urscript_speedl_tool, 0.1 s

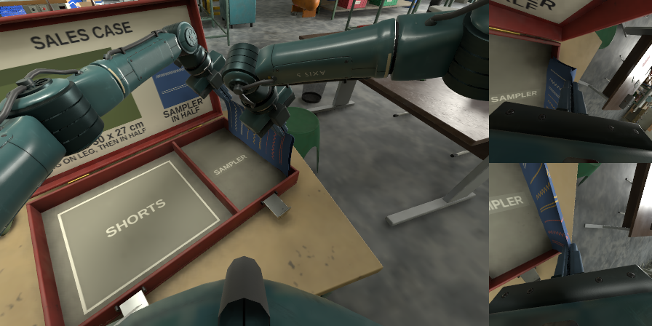R 88 321 433, 43 83 35, 65 -55 53, 2. L -53 326 602, 42 84 35, 66 -55 52, 2. Base. Head 0 45. Camera 485, 0 71 71, 100 0 0

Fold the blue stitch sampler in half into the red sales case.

speedl(in_tool([0.000, 0.000, 0.000, 0.00, 0.00, 0.00]), a=5) # right
rq_move(243) # right
speedl(in_tool([0.003, -0.003, 0.005, 0.00, 0.00, 0.00]), a=5) # left
rq_move(245) # left
set_base([0.000, 0.000, 0.00])
set_head([0.00, 0.00])
